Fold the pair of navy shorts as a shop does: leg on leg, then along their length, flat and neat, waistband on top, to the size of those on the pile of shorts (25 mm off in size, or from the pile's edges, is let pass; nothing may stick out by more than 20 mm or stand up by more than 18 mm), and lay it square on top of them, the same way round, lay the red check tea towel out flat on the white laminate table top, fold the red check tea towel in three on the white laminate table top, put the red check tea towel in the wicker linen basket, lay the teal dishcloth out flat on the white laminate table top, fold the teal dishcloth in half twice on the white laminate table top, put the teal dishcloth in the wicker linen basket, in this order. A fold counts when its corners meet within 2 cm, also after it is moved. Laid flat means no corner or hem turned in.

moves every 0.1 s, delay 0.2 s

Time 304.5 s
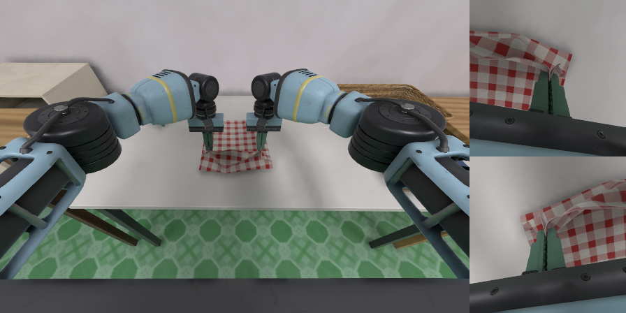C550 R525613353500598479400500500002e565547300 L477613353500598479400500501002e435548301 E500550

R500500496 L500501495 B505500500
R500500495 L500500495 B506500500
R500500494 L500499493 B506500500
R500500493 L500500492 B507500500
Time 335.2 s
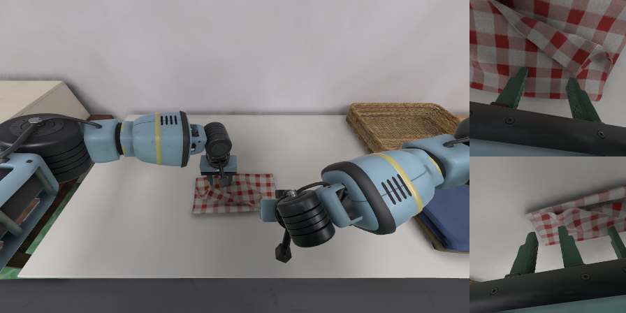C550 R529617299500588547400500500030e601547291 L487632326500600500400500500055e420552299 E500550

L493500473
L492500473
L491499473
L490498473e486496496
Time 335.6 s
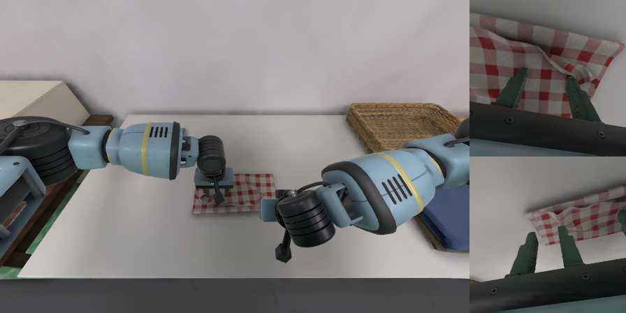C550 R529617299500588547400500500030e601547291 L485632315500600501400500500055e415553298 E500550

L490497474e487495496
L490496475e487496496
L489496476
L490492478501500500500
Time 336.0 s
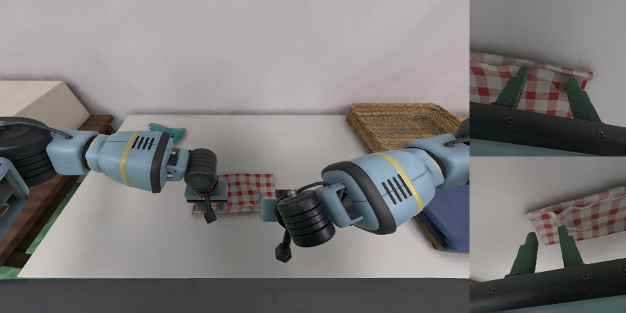C550 R529617299500588547400500500030e601547291 L481631305500600501400500500055e409552296 E500550

L492487481504500500500
L494481488508500500500
L495476494510500500500
L496478498509500500500
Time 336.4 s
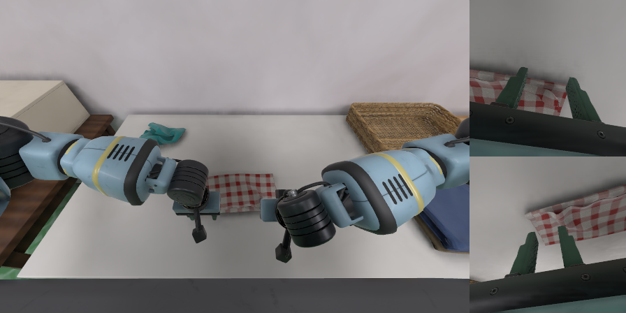C550 R529617299500588547400500500030e601546291 L476626294500600505400500500055e403550294 E500550

L497484499507500500500
L499492499
Le502495501
hold
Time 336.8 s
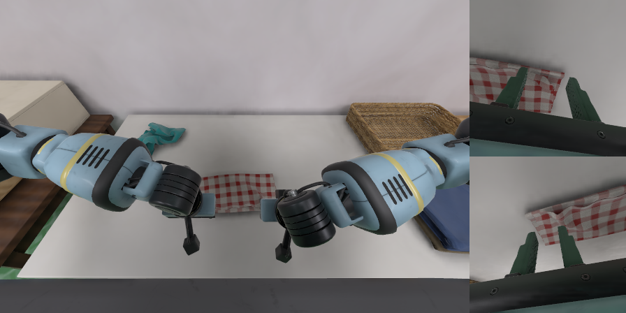C550 R529617299500588547400500500030e601546291 L475618293500599517400500500055e401545293 E500550

hold
R501501502498500500510 L498502504499500500492
R503503504495500500500 L497503509498500500500
R506504506491500500500 L495505514497500500493
